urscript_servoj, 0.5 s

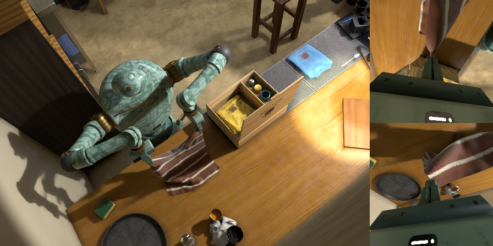R joints 146 42 -99 118 -102 107 -132, 447 -155 287, 28 1 -96, 12 99 4, 2. L joints 147 38 -102 119 -101 103 -45, 448 139 271, 28 0 -96, -96 0 -28, 2. Torso joints 218. Base. Camera 1050 -140 1650, -43 15 -89, 59 79 -15
servoj([2.5567, 0.7274, -1.7196, 2.0648, -1.7885, 1.8758, -2.3005]) # right
rq_move(251) # right
servoj([2.5659, 0.6691, -1.7776, 2.0746, -1.7611, 1.7920, -0.7783]) # left
rq_move(250) # left
set_torso([0.218])
set_base([0.000, 0.000, 0.0000])

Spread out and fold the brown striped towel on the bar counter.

servoj([2.4646, 0.7727, -1.6990, 2.2391, -1.7316, 1.8410, -2.1969]) # right
rq_move(255) # right
servoj([2.4725, 0.7036, -1.7580, 2.2443, -1.7204, 1.7570, -0.6305]) # left
rq_move(255) # left
set_base([0.000, 0.000, 0.0001])
